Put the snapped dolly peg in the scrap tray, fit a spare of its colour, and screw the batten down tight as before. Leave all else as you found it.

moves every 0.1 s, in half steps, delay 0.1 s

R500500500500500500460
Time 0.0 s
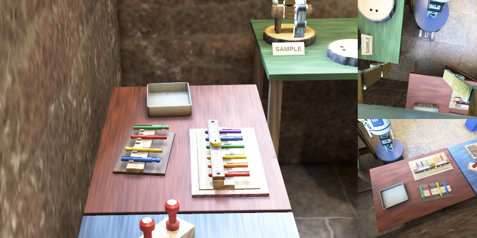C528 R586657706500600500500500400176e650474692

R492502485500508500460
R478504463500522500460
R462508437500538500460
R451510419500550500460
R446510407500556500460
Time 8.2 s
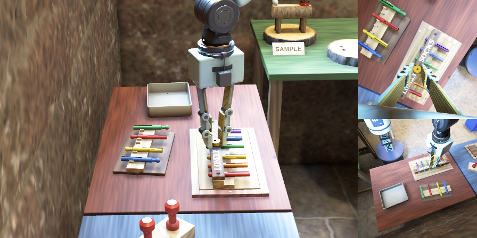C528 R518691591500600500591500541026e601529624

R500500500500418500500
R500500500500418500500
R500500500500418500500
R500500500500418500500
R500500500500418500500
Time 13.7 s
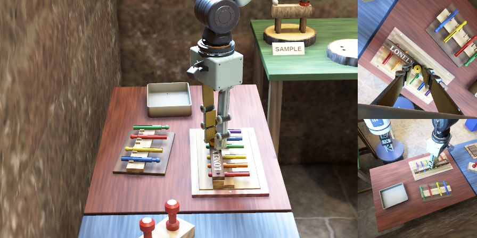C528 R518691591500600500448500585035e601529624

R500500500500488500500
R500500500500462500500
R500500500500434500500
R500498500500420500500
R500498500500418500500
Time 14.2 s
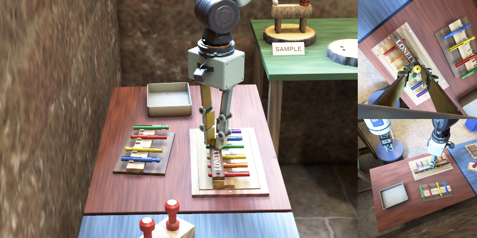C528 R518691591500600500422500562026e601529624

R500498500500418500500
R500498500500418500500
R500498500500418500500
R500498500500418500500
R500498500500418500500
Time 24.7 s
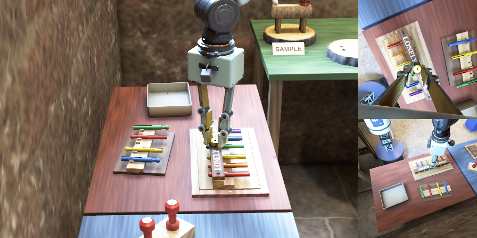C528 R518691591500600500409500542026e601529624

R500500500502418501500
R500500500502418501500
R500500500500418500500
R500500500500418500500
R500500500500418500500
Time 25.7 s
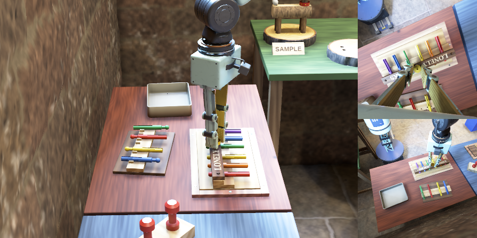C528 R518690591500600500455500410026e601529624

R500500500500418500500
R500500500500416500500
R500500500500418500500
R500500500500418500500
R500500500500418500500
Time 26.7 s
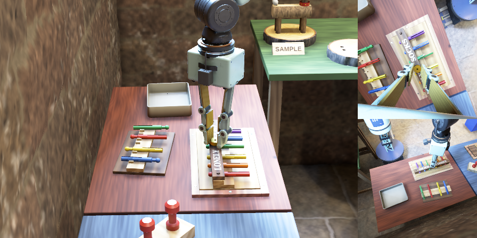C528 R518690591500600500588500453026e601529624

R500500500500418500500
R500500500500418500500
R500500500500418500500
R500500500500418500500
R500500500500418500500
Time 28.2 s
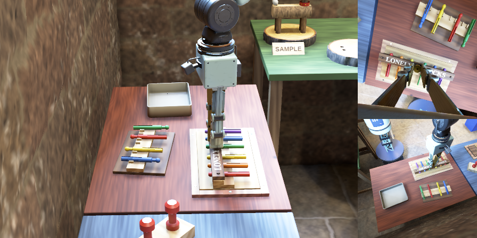C528 R518690591500600500482500598026e601529624

hold
R500500500500502500510
R500500500500510500509
R500500500500538500500
R500498500500566500500
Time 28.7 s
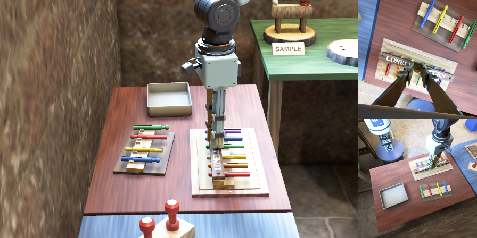C528 R518690591500600500491500600035e601529624

R500498500500580500500
R500500500500582500500
R500502500500584500500
R500500500500582500500
R500500500500582500500
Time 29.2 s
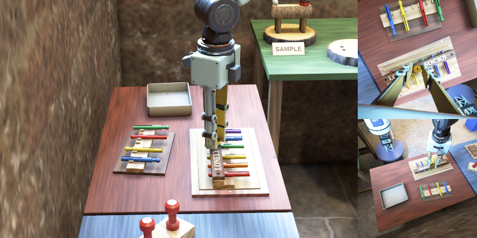C528 R518690591500600500556500583035e601529624

R500500500500582500500
R500500500500582500500
R500500500500582500500
R500500500500580500500
R500500500500582500500
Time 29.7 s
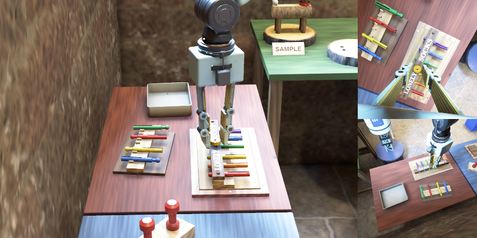C528 R518690591500600500598500520035e601529624

R500500500500582500500
R500500500500582500500
R500500500500582500500
R500500500500582500500
R500500500500582500500
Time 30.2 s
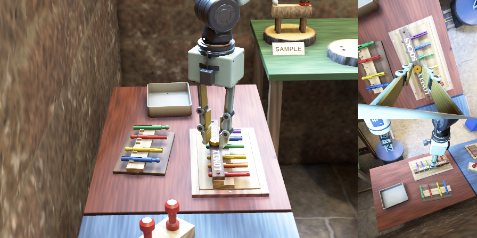C528 R518690591500600500584500446035e601529624

R500500500500582500500
R501500498500582500500
R501500498500580500500
R500500500500580500500
R499500502500582500500
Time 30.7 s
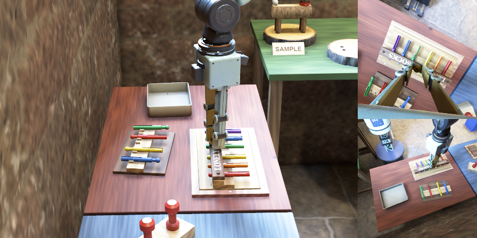C528 R518690591500600500516500401035e601529624

R500500500500582500500
R500500500500582500500
R500500500500582500500
R500500500500582500500
R500500500500582500500
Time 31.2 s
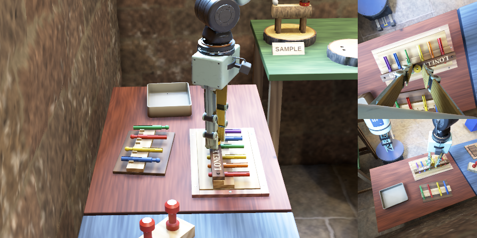C528 R518690591500600500449500414035e601529624

R500500500500582500500
R500500500500582500500
R500500500500582500500
R500500500500582500500
R500500500500582500500
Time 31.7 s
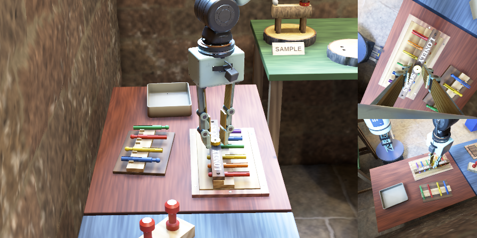C528 R518690591500600500404500474035e601529624

R500500500500582500500
R500500500500582500500
R500500500499582502500
R500500500499582502500
R500498500500582500500
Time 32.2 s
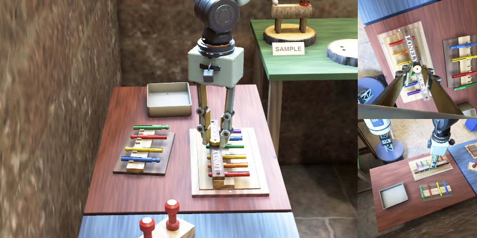C528 R518690591500600500413500549035e601529624

R498500499500580500500
R500500500500558500500
R500500500500528500500
hold
hold
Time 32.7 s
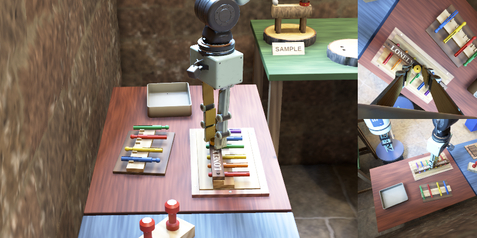C528 R518690591500600500447500585035e601529624

R500500500500498500486
R500500500500496500500
R500500500500490500500
R500500500500464500500
R500500500500434500500
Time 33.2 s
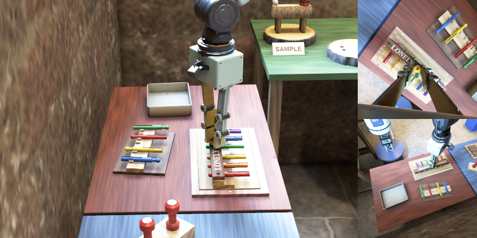C528 R518690591500600500442500581026e601529624

R500500500500420500500
R500500500500418500500
R500500500500418500500
R500500500500418500500
R500500500500418500500
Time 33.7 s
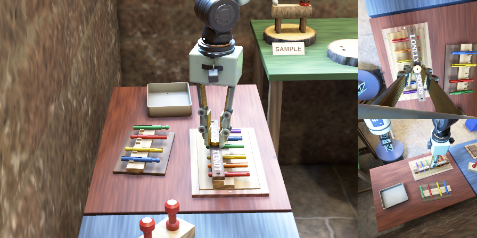C528 R518690591500600500402500520026e601529624

R500500500500418500500
R500500500500418500500
R500500500500418500500
R500500500500418500500
R500500500500418500500
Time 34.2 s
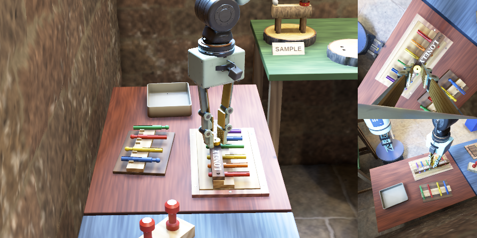C528 R518690591500600500416500446026e601529624

R500500500500418500500
R500500500500418500500
R500500500500418500500
R498500499500418500500
R498500499500418500500
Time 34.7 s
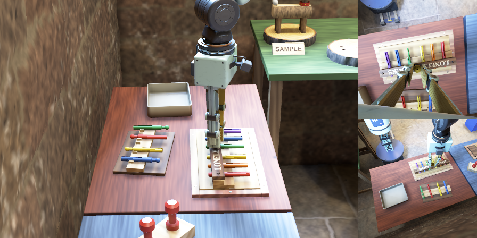C528 R518690591500600500477500403026e601529624

R500500500500418500500
R500500500500418500500
R500500500500418500500
R500500500500418500500
R500500500500418500500
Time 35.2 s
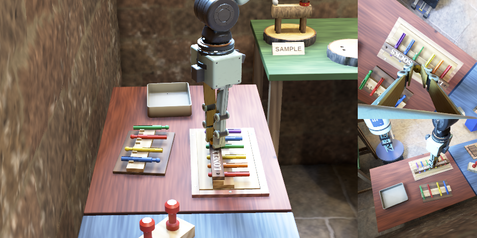C528 R518690591500600500551500414026e601529624

R500500500500418500500
R500500500500418500500
R501500498500418500500
R501500498500418500500
R500500500500418500500
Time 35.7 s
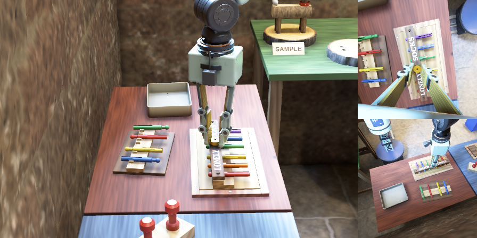C528 R518690591500600500597500474026e601529624

R500500500500418500500
R500500500500420500500
R500500500500418500500
R500500500500418500500
R500500500500418500500
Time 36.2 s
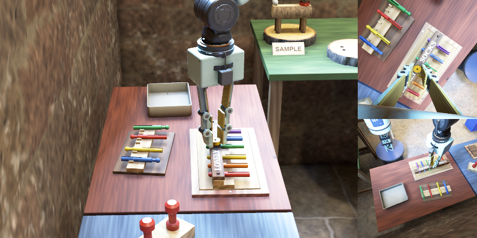C528 R518690591500600500583500555026e601529624

R500500500500418500500
R500498500500418500500
R500498500500418500500
R500496500500418500500
R500496500500418500500
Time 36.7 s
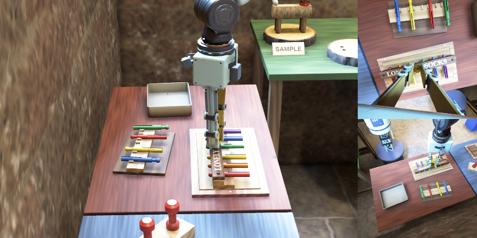C528 R518690591500600500529500596026e601529624

R500496500500418500500
R500494500500440500500
R500494500500472500500
hold
hold
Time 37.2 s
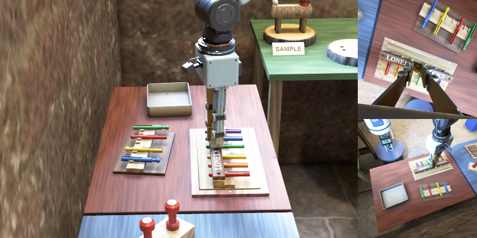C528 R518690591500600500478500598026e602529624

R500498500498504499510
R500502500498510499509
R500502500500536500500
R500500500500566500500
R500500500500580500500
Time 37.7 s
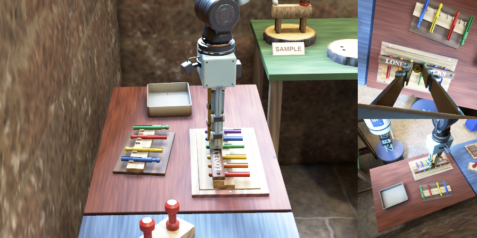C528 R518690591500600500505500600035e601529624

R500500500500582500500
R500502500500582500500
R500500500500582500500
R500500500500582500500
R500500500500582500500
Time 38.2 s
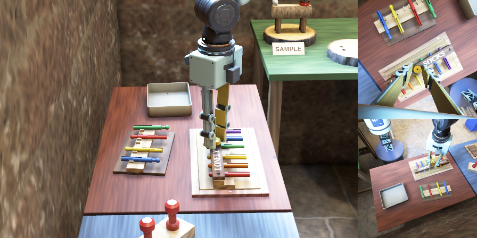C528 R518690591500600500568500574035e601529624

R500500500500584500500
R500500500500582500500
R502500501500582500500
R500500500500582500500
R500500500498582499500
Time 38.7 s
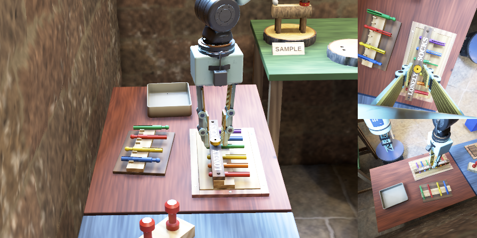C528 R518690591500600500600500505035e601529624

R500500500498582499500
R500500500500582500500
R500500500500582500500
R500500500500582500500
R500500500500582500500
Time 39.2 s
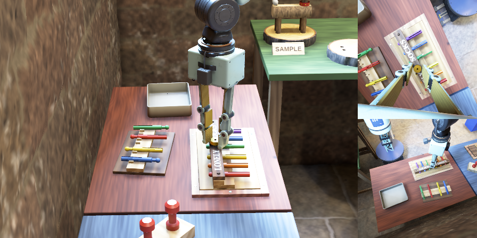C528 R518690591500600500575500434035e601529624

R501500498500582500500
R500500500500582500500
R500500500500582500500
R500500500500580500500
R500500500500580500500
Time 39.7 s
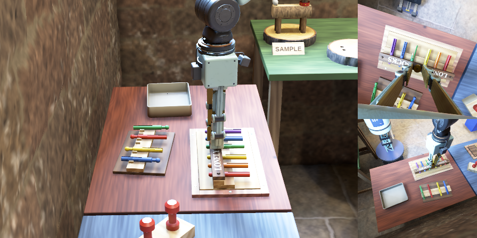C528 R518690591500600500508500400035e601529624

R500500500500582500500
R500500500500582500500
R500500500498582499500
R500500500498582499500
R499500502500582500500
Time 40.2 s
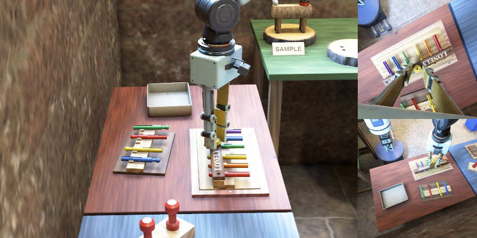C528 R518690591500600500436500423035e601529624

R500500500500580500500
R500500500500582500500
R500500500500582500500
R500500500500582500500
R500500500500582500500
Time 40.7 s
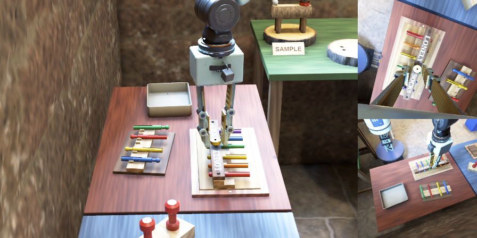C528 R518690591500600500401500489035e601529624

R500500500500582500500
R500500500500582500500
R500500500500582500500
R500500500500582500500
R500500500500582500500
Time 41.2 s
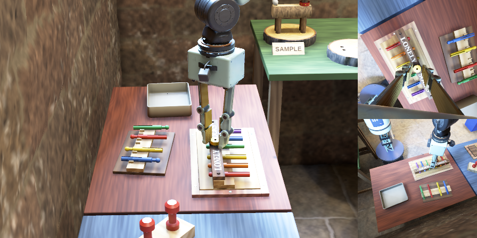C528 R518690591500600500421500561035e601529624

R500500500500560500500
R500500500500526500500
hold
hold
R500500500500498500486
R500500500500490500500
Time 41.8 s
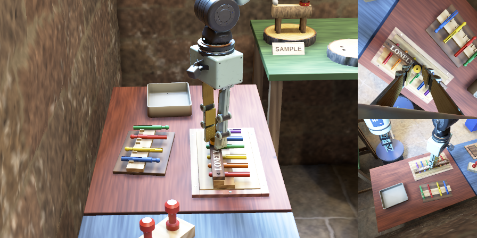C528 R518690591500600500447500585035e601529624

R500500500500462500500
R500500500500434500500
R500500500500420500500
R500500500500418500500
R500498500500418500500
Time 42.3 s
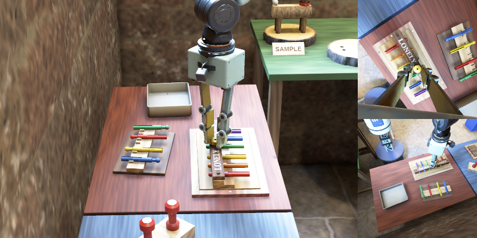C528 R518690591500600500417500556026e601529624

R500498500500418500500
R500498500500418500500
R500498500500418500500
R500498500500418500500
R500498500500418500500
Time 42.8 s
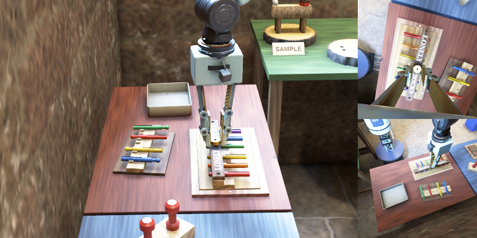C528 R518690591500600500402500482026e601529624

R500498500500418500500
R500498500500418500500
R500498500500418500500
R500498500500418500500
R500498500500418500500
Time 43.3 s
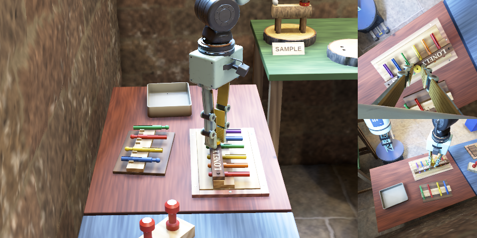C528 R518690591500600500442500418026e601529624

R500498500500418500500
R500498500500418500500
R500498500500418500500
R500498500500418500500
R500498500500418500500
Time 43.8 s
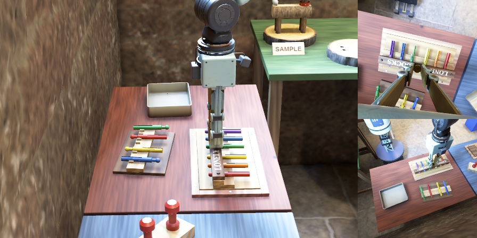C528 R518690591500600500515500401026e601529624

R500498500500418500500
R500498500500420500500
R500498500500418500500
R500498500500418500500
R500498500500418500500
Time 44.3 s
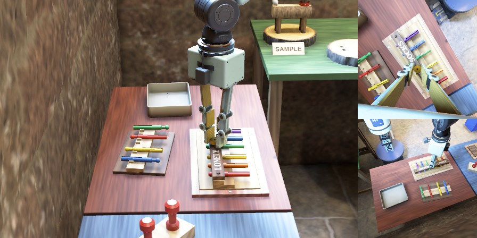C528 R518690591500600500584500446026e601529624

R500498500500418500500
R500498500500418500500
R500498500500418500500
R500498500500418500500
R500498500500418500500
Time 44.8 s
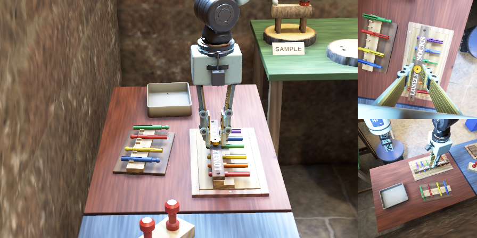C528 R518690591500600500598500520026e601529624

R500498500500418500500
R500498500500418500500
R500496500500418500500
R500496500500418500500
R500494500500418500500
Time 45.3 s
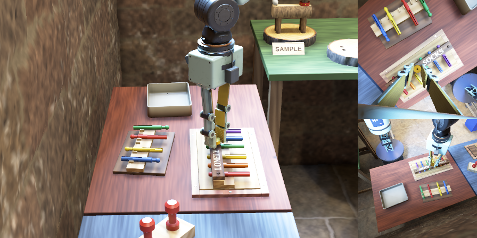C528 R518690591500600500562500578026e601529624

R500494500500420500500
R500494500500418500500
R500492500500418500500
R500492500500438500500
R500494500
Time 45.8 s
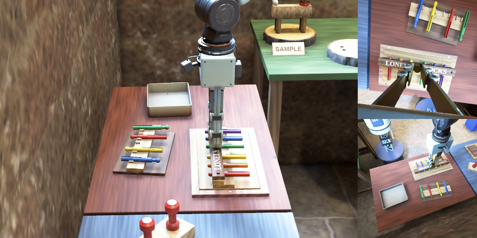C528 R518690591500600500485500599026e602528624

hold
hold
R500496500500500500510
R500498500500500500508
R500500500500508500500
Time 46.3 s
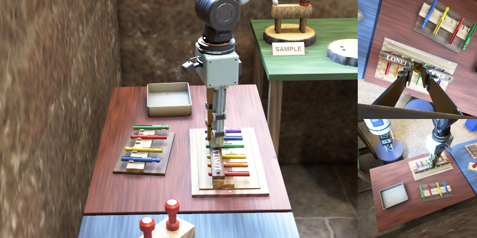C528 R518690591500600500479500598026e602528624

R500500500500536500500
R500504500499566497500
R500502500499580497500
R499500502500580500500
R502500501500580500500
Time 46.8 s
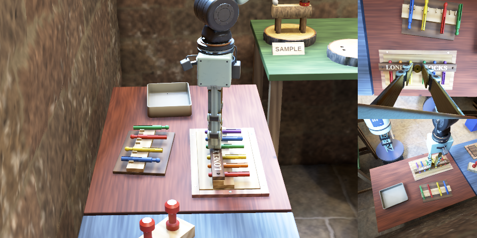C528 R518690591500600500520500598034e601529625

R501500498500580500500
R500502500500580500500
R500500500500580500500
R500500500500580500500
R500500500500580500500
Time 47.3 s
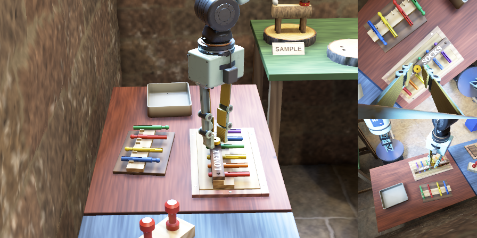C528 R518690591500600500581500558034e601529624

R500500500500580500500
R500500500500582500500
R500500500500580500500
R500500500501580498500
R500500500501580498500
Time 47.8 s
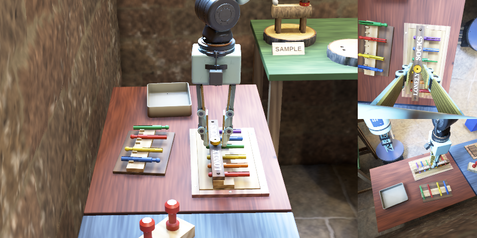C528 R518690591500600500599500486034e601528624

R500500500500580500500
R500500500500580500500
R500498500500580500500
R500500500500580500500
R500500500500580500500
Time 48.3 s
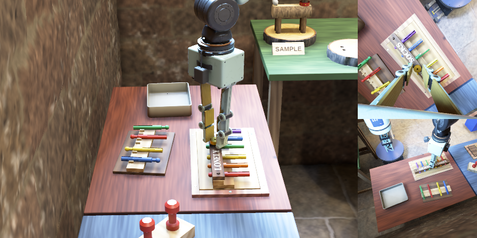C528 R518690591500600500563500422034e601529624

R500500500500568500500
R500500500500538500500
hold
hold
R500500500500496500487
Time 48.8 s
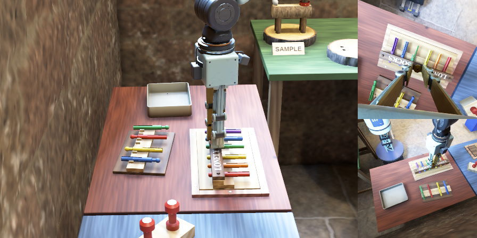C528 R518690591500600500521500402034e601529624

R500500500500490500500
R500500500500464500500
R500500500500436500500
R500500500500422500500
R500500500500418500500
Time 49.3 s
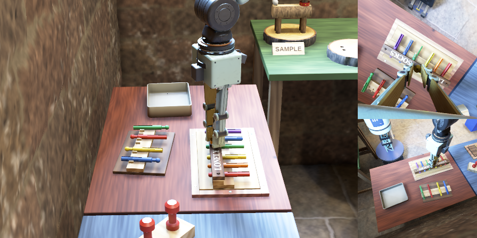C528 R518690591500600500545500411027e601529624

R500500500500418500494
R500500500500420500500
R500500500500420500500
R500500500500420500500
R500500500500420500500
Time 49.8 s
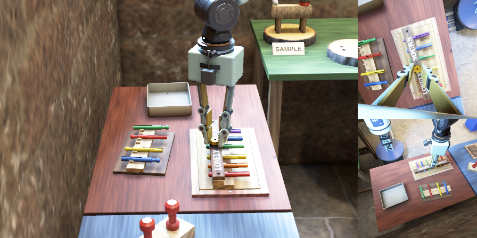C528 R518690591500600500594500466026e601529624

R500500500500420500500
R500500500500420500500
R500500500500420500500
R500500500500420500500
R500500500500418500500
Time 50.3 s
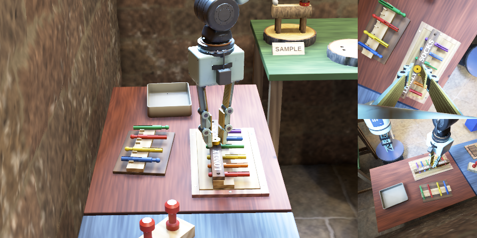C528 R518690591500600500592500540026e601529624

R500500500500420500500
R500498500500420500500
R500498500500420500500
R500498500500420500500
R500498500500420500500
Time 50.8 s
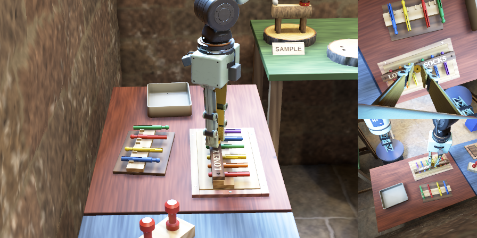C528 R518690591500600500532500595026e601529624

R500496500500420500500
R500496500500432500500
R500498500500464500500
hold
hold
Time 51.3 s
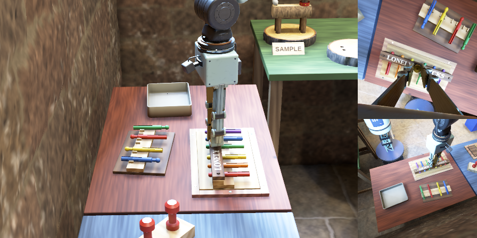C528 R518689591500600500479500598026e602528624

R500488500
R500476506
R501472528500510500500
R501478553498522499500
R502486577498532499500
